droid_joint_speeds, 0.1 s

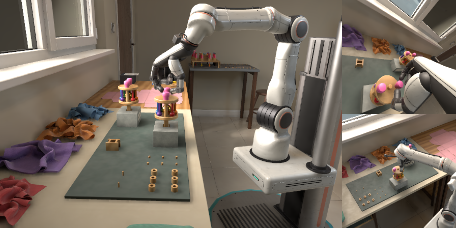R joints -13 -10 103 -61 89 46, 531 -7 187, -2 0 -100, 59 -81 -1, 18, tips 24 39 154, 24 94 156, 9 62 104, -14 57 92, -30 56 82. Torso joints 244. Base. Camera 745 937 410, -23 -93 -30, -97 23 1

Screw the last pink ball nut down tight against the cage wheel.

[0.39, -0.29, 0.23, 1.04, -0.95, -1.47, 0.87, 0.000, 0.000, 0.000, 0.000, 0.000, 0.000, 0.000, 0.000, 0.000, 0.000, 0.000, 0.000, 0.000, 0.000, 0.000, 0.000, 0.000, 0.000, 0.00]
